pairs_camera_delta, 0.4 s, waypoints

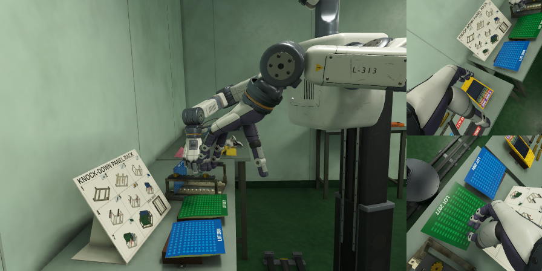R -15 143 1194, 9 82 56, -8 57 -82, 11, tips 15 34 124, 24 59 126, 6 60 125, -10 40 66, -21 39 59. L 65 64 592, 4 99 16, 81 6 -58, 96, tips 15 12 123, 21 -106 124, 4 -106 125, -13 -107 122, -28 -104 102. Base. Camera 1336, -5 -99 -16

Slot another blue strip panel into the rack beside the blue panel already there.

R: position x=+36 y=+35 z=-95 rotation rx=+7.7 ry=-34.8 rz=-4.1 thumb thumb_x=+0 thumb_y=+0 thumb_z=+0 index index_x=+0 index_y=+0 index_z=+0 middle middle_x=+0 middle_y=+0 middle_z=+0 ring ring_x=+0 ring_y=+0 ring_z=+0 little little_x=+0 little_y=+0 little_z=+0 | L: position x=+0 y=+0 z=+0 rotation rx=+0.1 ry=+0.0 rz=+0.0
